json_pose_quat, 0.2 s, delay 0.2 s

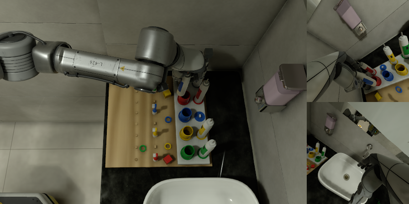R 620 61 388, 0 0 -100, 100 0 0, 104, tips 9 -10 133, 25 112 135, 7 113 135, -11 113 131. L 752 527 195, -3 13 -99, -98 -20 0, 18, tips 16 -34 134, 26 -69 135, 7 -67 135, -11 -46 60. Camera 622 135 926, 4 39 -92, 100 0 5
{"right": {"position": [0.620, 0.061, 0.388], "rotation": [0.000, 0.707, 0.707, -0.002], "gripper": 0.104, "thumb": [0.009, -0.010, 0.133], "index": [0.025, 0.112, 0.135], "middle": [0.007, 0.113, 0.135], "ring": [-0.011, 0.113, 0.131]}, "left": {"position": [0.752, 0.527, 0.195], "rotation": [0.041, -0.772, 0.632, 0.053], "gripper": 0.018, "thumb": [0.016, -0.034, 0.134], "index": [0.026, -0.069, 0.135], "middle": [0.007, -0.067, 0.135], "ring": [-0.011, -0.046, 0.060]}}

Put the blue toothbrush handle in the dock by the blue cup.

{"right": {"position": [0.619, 0.061, 0.388], "rotation": [0.000, 0.707, 0.707, -0.001]}, "left": {"position": [0.815, 0.470, 0.174], "rotation": [0.043, -0.772, 0.632, 0.052], "gripper": 0.003, "thumb": [0.017, -0.055, 0.127], "index": [0.024, -0.060, 0.132], "middle": [0.006, -0.056, 0.130], "ring": [-0.012, -0.046, 0.060]}}
